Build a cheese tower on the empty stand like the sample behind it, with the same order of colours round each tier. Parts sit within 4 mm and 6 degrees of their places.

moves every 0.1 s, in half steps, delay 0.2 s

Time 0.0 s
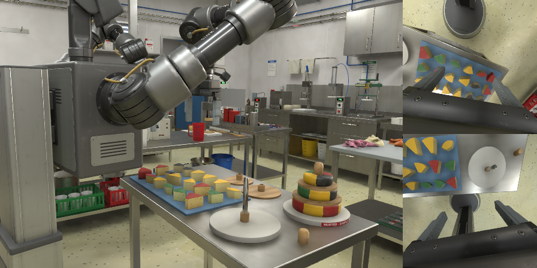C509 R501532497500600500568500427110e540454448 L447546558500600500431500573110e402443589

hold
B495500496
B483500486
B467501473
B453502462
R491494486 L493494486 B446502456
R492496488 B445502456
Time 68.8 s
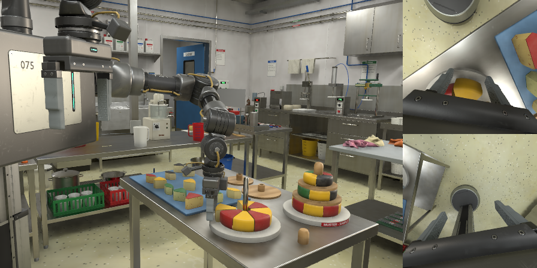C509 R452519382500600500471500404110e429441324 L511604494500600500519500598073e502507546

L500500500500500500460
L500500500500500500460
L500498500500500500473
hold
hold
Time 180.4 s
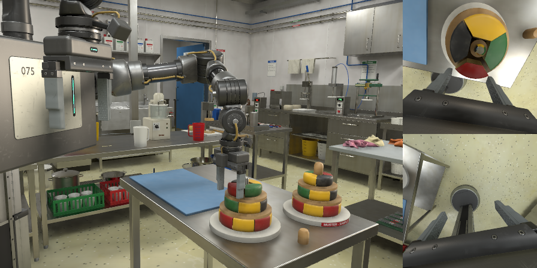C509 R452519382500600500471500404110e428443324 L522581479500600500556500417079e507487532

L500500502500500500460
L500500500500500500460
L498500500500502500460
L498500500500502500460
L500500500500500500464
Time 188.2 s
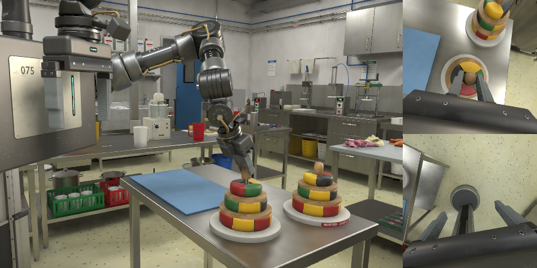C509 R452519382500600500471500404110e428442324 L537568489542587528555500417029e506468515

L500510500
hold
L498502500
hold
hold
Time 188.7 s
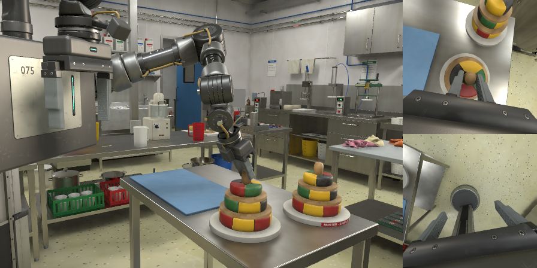C509 R452519382500600500471500404110e428442324 L538571489542587528555500417029e507470515

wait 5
L500502502500500500523
hold
hold
hold
L500500500
hold
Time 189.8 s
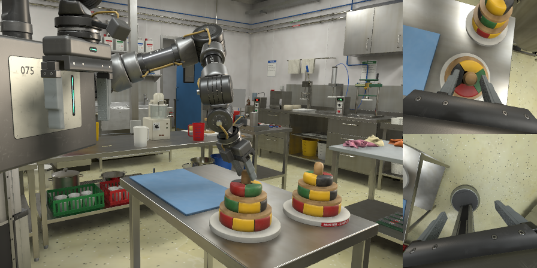C509 R452519382500600500471500404110e428442324 L537571490542587528555500417052e507470515

L498488498
L498470500
L489446504498500502500
L469426510496500507500e471440539
L437424517490500518528e459434565
L403434522481500531500e452444598
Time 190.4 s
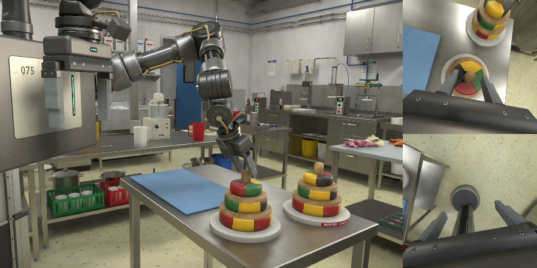C509 R452519382500600500471500404110e428442324 L537566490542587527555500417052e505467516

L390452527476500536500e450464610
L398464525479500532500
L424476520487500522500
L448484513
L472492506499500506500
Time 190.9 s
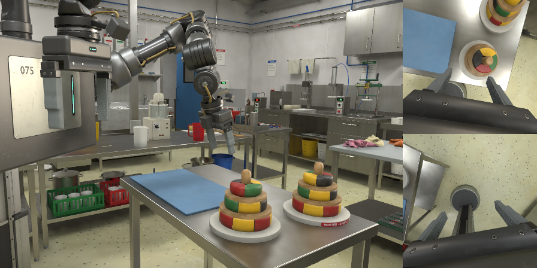C509 R452519382500600500471500404110e428442324 L516552494523596514555499417080e494455537

L487496501
hold
hold
hold
hold
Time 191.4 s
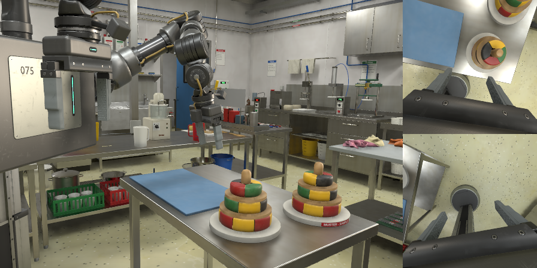C509 R452519382500600500471500404110e428442324 L509549496517598511555500416080e491454542

hold
hold
hold
hold
hold
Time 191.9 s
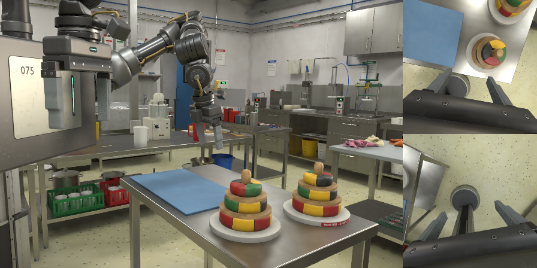C509 R452519382500600500471500404110e428442324 L509549496517598511555500417080e491454542

hold
hold
hold
hold
hold
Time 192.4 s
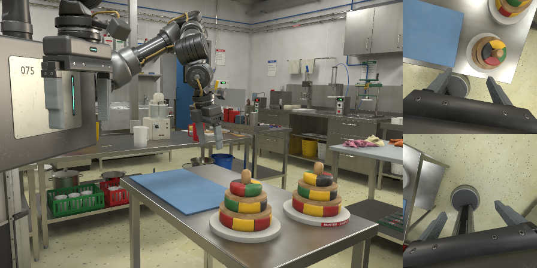C509 R452519382500600500471500404110e428442324 L509549496517598511555500417080e491454542

done
